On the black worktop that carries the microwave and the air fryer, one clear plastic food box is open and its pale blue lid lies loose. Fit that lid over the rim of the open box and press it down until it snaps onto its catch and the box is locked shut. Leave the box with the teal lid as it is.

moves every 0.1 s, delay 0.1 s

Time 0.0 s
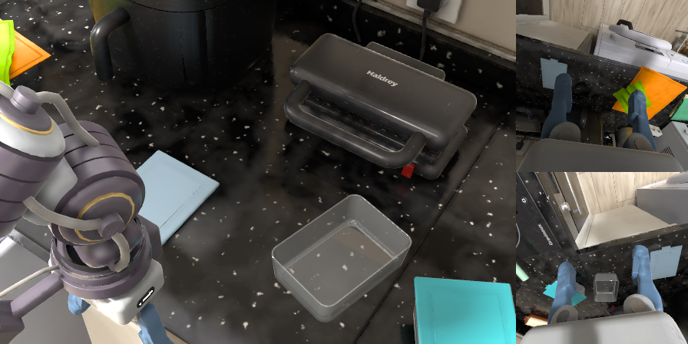C548 R475636324500600500418500557072e420555330 L403613383500600500418500557072e343556381

hold
B502500506
B507500520
B511500535
B513500539
B510500529
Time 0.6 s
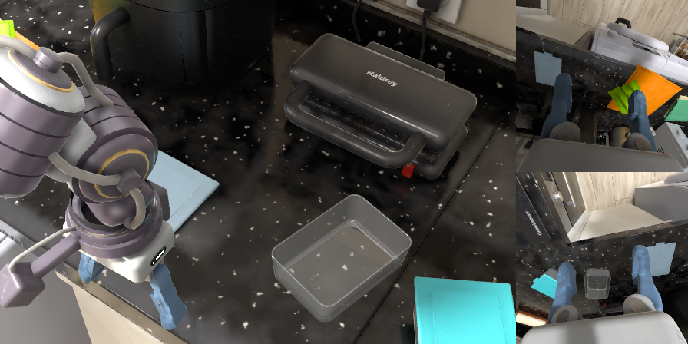C548 R477636335500600500414500551072e421555336 L400613389500600500414500551072e341556382

B507499514
B513498510
B526497516
B536496523
B534496523
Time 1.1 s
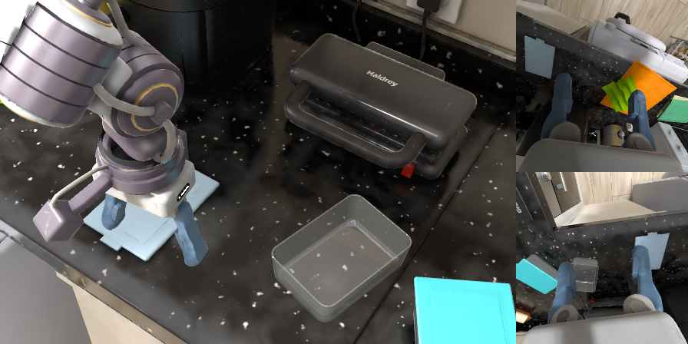C548 R481636351500600500411500545072e424555347 L401613399500600500411500545072e341556388

B521497515
hold
hold
hold
hold
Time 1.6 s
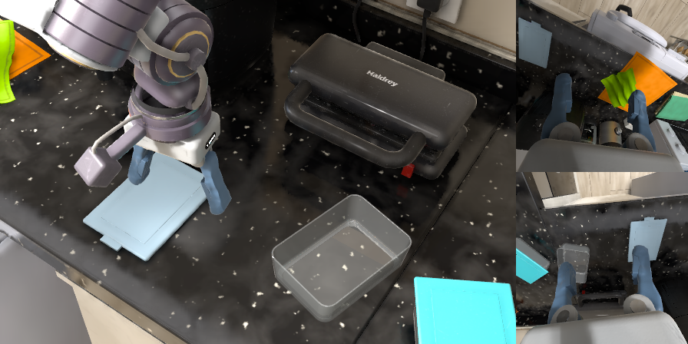C548 R484636361500600500409500542072e429555358 L403613407500600500409500542072e344556395

hold
R499501501500500500474
R492508504500501500500
R482518509500502500500
R471528515500504500500
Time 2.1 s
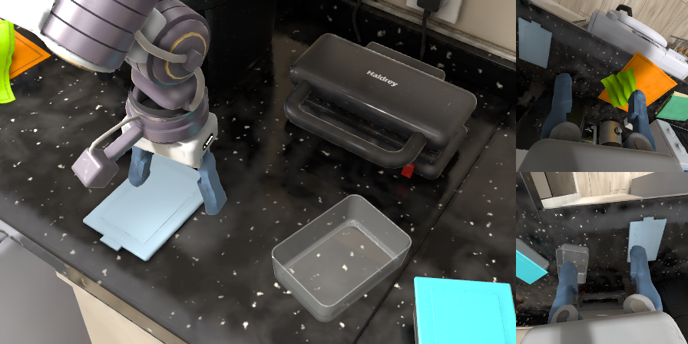C548 R483637362500600500409500542063e428555358 L403613407500600500409500542072e344556395

R463536519500505500500
R458541522500506500500e483507513
R455544523500506500500e489504506
R454546523500506500500e497501501
R456547522500506500500e506502501
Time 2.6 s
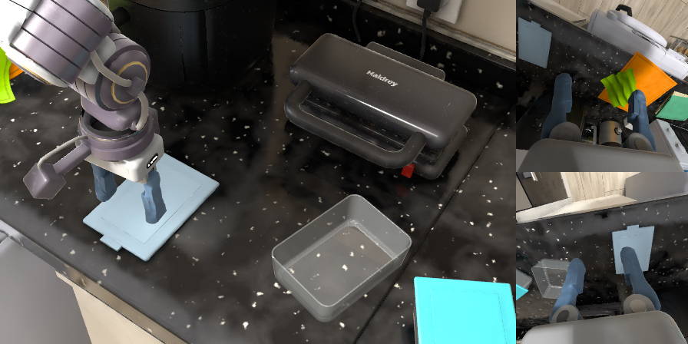C548 R468653370500600500413500549046e422558364 L403613407500600500409500542072e344556395

R461549521500506500500e517507506
R468551519501506500500e525514513
R478549516501505500500e529520518
R487545513501504500500e526525521
R494538510
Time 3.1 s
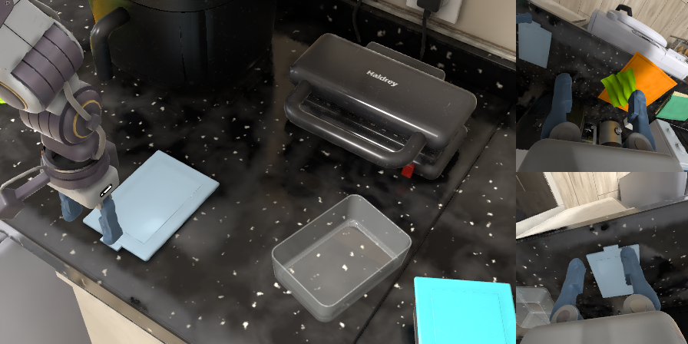C548 R455673378500600499417500555046e428562367 L403613407500600500409500542072e344556395

R498531507
R500520504
hold
hold
hold
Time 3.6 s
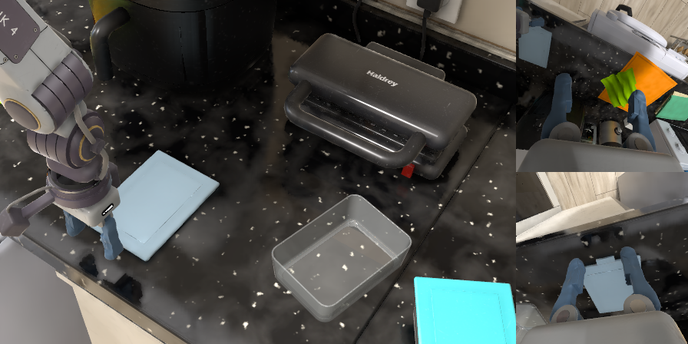C548 R454682380500600500418500557046e434570374 L403613407500600500409500542072e344556395

hold
R502510503
R504519506
R506523508
R505519507500500500460
R505512506500500500460
